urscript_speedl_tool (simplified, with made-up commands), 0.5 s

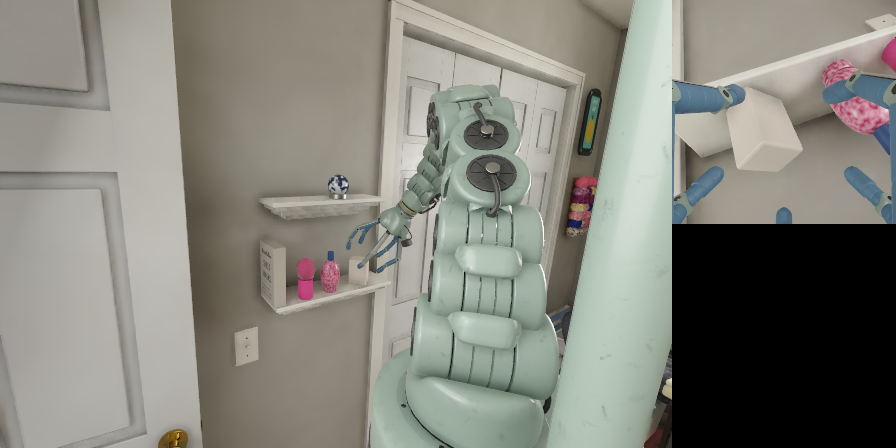R 103 291 935, -48 79 39, -66 -61 43, 110, tips 0 -61 192, 58 -19 191, 36 49 191, -36 49 191, -58 -19 191. Camera 401, 1 20 98, 100 -3 0

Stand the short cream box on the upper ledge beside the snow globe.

speedl(in_tool([-0.031, 0.004, 0.049, 0.00, 0.00, 0.00]), a=5)
rq_move(101)
set_thumb([0.000, 0.000, 0.000])
set_index([0.000, 0.000, 0.000])
set_middle([0.000, 0.000, 0.000])
set_ring([0.000, 0.000, 0.000])
set_little([0.000, 0.000, 0.000])
